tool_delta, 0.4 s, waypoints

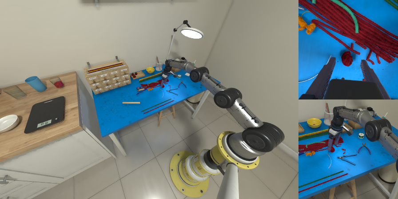R 141 623 777, -9 99 14, 60 -6 80, 56. Camera 1405, 0 74 67, 100 0 0

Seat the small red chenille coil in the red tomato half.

R500500429500500500524
